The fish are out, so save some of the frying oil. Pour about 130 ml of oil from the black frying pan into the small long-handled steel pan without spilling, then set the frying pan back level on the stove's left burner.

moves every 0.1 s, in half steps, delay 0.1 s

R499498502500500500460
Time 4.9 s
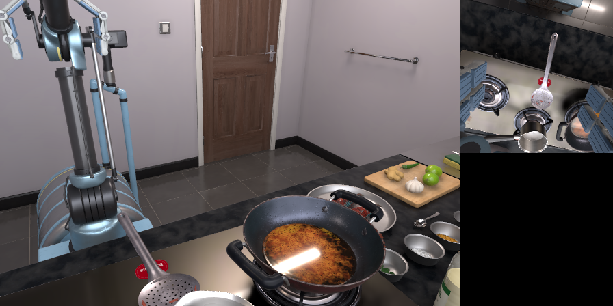C525 R428522398500600501588500548120

R503498503500502500460
R509500502500504497460
R520504504498510496460
R535506506498516493460
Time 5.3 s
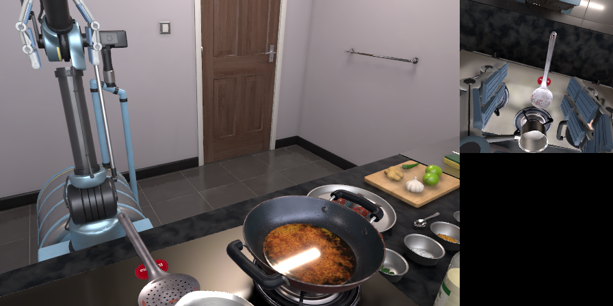C525 R429522398501600501589499546073

R552512507498522490474
R564518507496526486500
R575524511497530485500
R579528512497532485500
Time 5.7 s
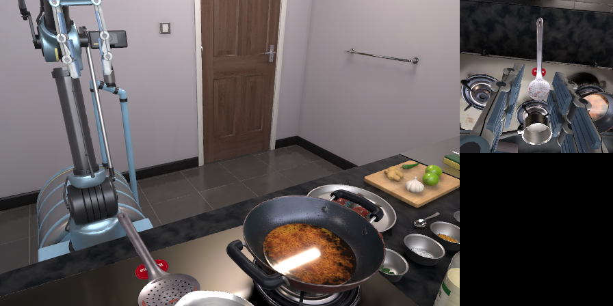C525 R441525399508600498595493531040

R582534512496532483500
R582536515496532483500
R582538515496532483500
R582540515497532485500
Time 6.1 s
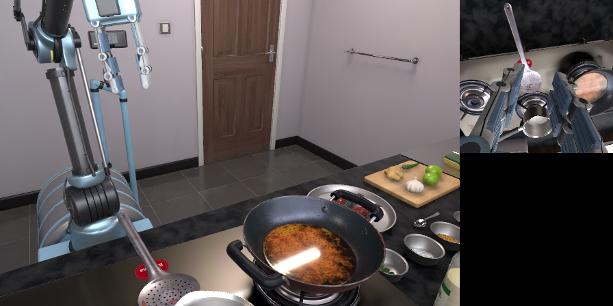C525 R458533402517598492598484509040

R581542516497532485500
R581546513496530483500
R581548513496530483500
R578548514497532482500
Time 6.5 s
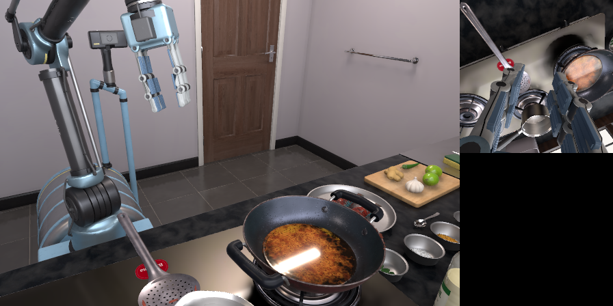C525 R475542404524596485596474487040

R576550512499532483500
R575552511497532485500
R574552508497532485500
R569552509496532483500
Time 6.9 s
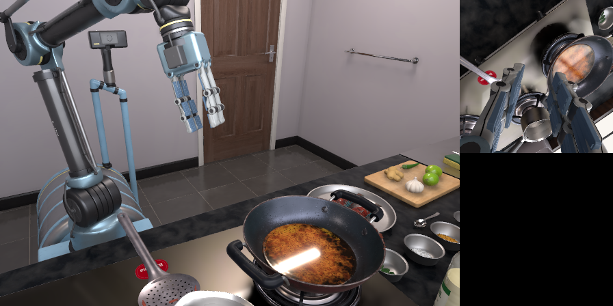C525 R490553406529593477587464466040

R566554506496532483500
R563556503497532485500
R560556501497532485500
R557556498496532483500
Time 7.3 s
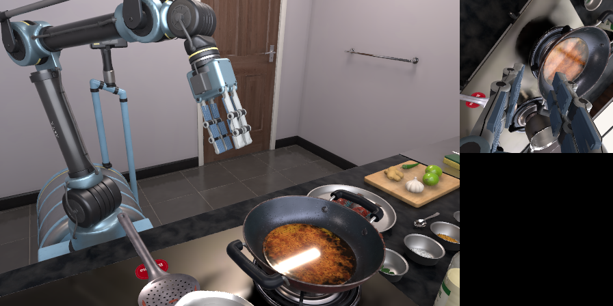C525 R504565406532589467573455448040

R548552496497532485500
R541548492496530486500
R532544490498524490500
R526540491498514493500
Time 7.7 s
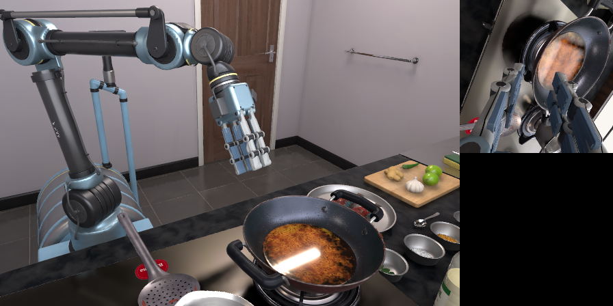C525 R514576404533584457554446436040

R519532490
R512522492501502498500
R504512495
R500504500500500500500
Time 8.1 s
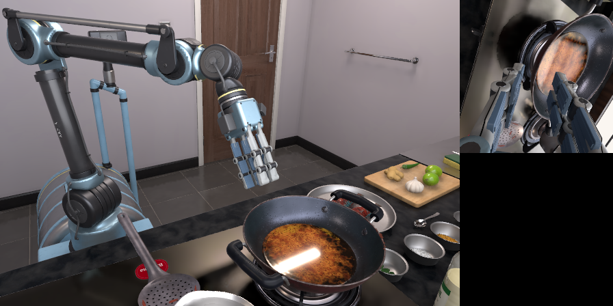C525 R518582402533584456550445433040

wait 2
R500496503
hold
R499496504
R500494506
hold
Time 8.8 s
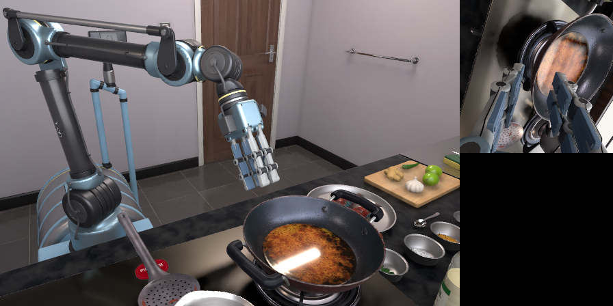C525 R518583402533584456550445433040

hold
hold
R498504499
R501512493
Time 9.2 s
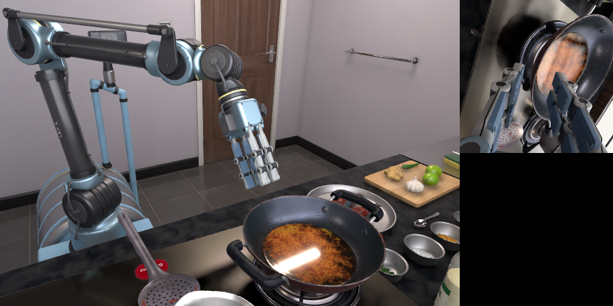C525 R518582402533584456550445433040

R503524484
R505534478
R508542475
R511542475
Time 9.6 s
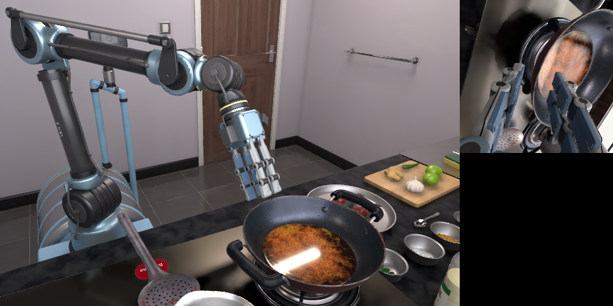C525 R519589398533584456550445433040

R512542476
R514540478
R511534483
R510528488
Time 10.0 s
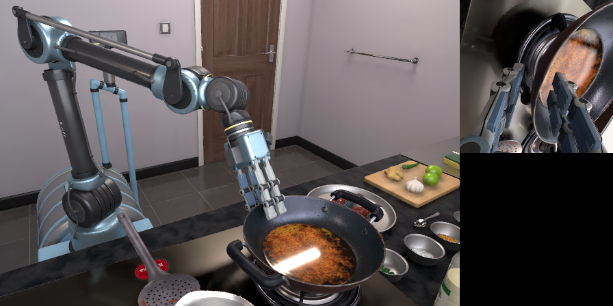C525 R522598393533584456550445433040

R506518492
R504510495
R501502498
hold
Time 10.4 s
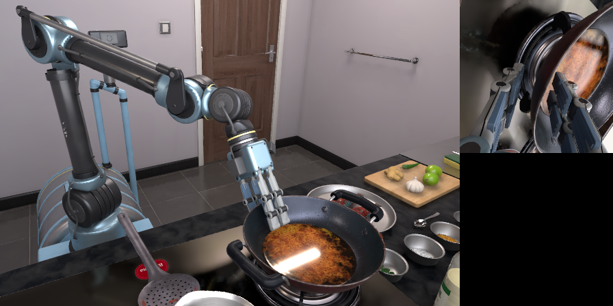C525 R523602391533584456550445433040

hold
R500498503500500500460
hold
hold
hold
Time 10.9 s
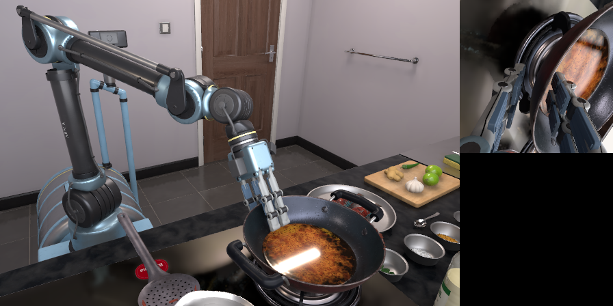C525 R523602391533584456550445433029

hold
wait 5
R497498503
hold
hold
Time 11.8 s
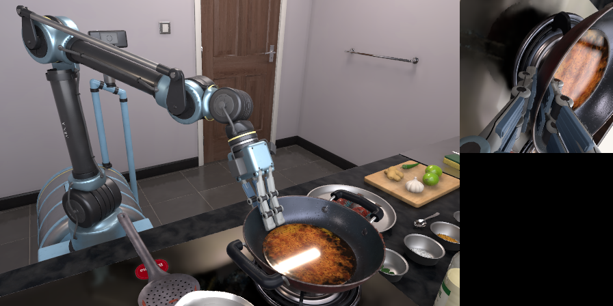C525 R523602391533583456551445434007

R499494502501502498500
R499490502
R497480500497502497500
R497472500494502495500
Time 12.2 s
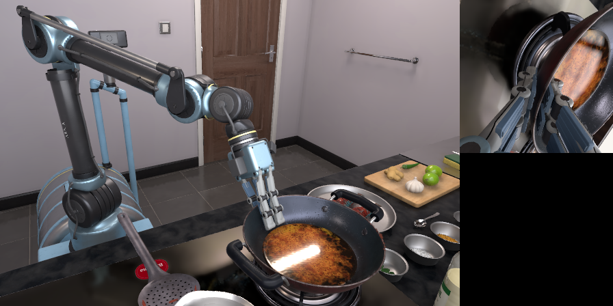C525 R523601391532584457551446433008

R497464500491500492500
R496458499489500491500
R488444498488500492500
R480434496490500494500
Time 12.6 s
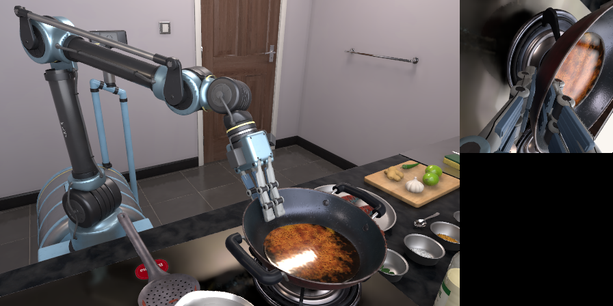C525 R523595390534582454549443434010

R465432489
R453438481
R440442478495500496500
R436446477498500499500
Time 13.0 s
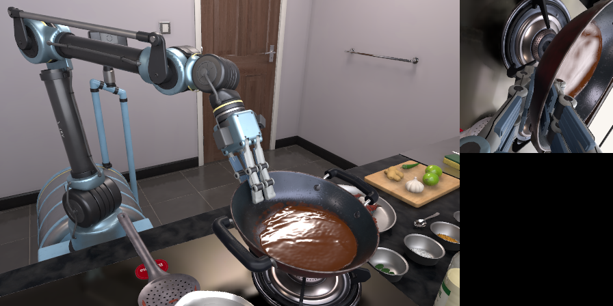C525 R515583386535581454549442435012

R433448474500502500500
R434450473500502500500
R432450471500502500500
R432452471500500503500
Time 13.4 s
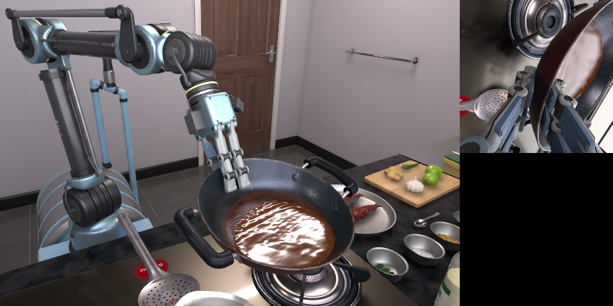C525 R502573381533584457550446432012

R434456470500502503500
R432458469500502503500
R431462470503502503500
R431466470505500504500
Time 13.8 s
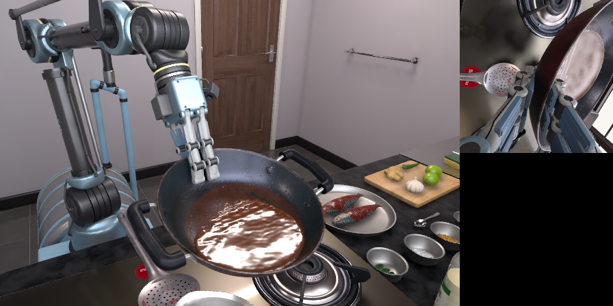C525 R490566375530587461552451430012

R432472469502500504500
R434476470500502503500
R438482474499502502500
R444488476497500500500
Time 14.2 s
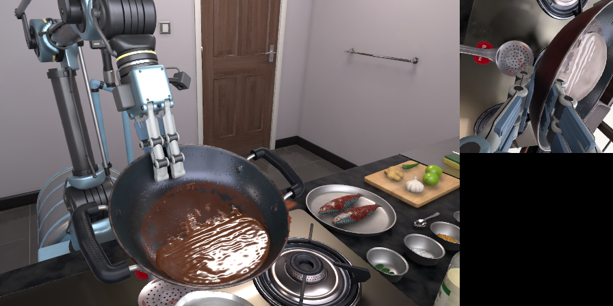C525 R474561368525591468554459427012

R452494480496500499500
R457496482
R466496487
R474496491
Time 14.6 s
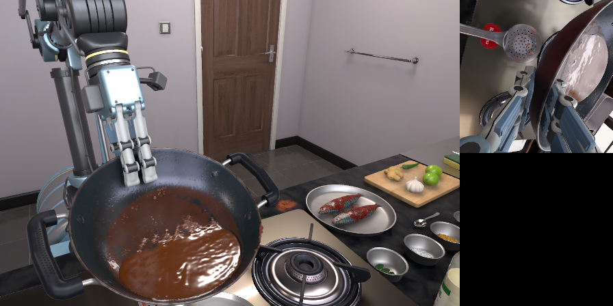C525 R465561363524592469555460426012

R483496496
R488494498
R494492500493500496500
R497492503492500494500
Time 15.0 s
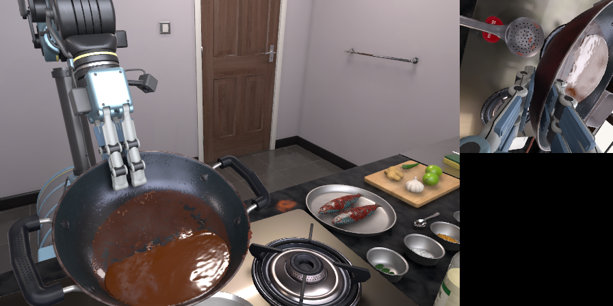C525 R462561361524592468555460426012

R499494504492500494500
hold
hold
hold
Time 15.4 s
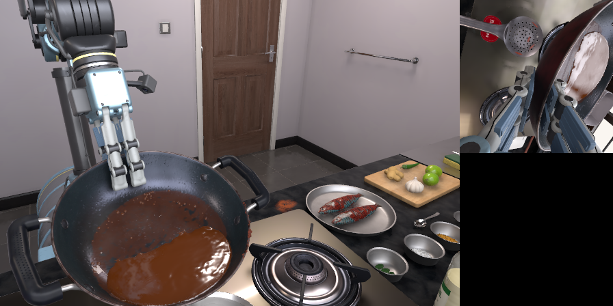C525 R462561361525591467554459427012

R497492503494500495500
hold
hold
hold
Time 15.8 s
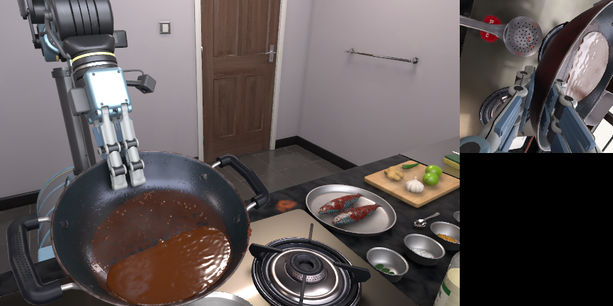C525 R461561361525591467554458427012

hold
hold
hold
hold
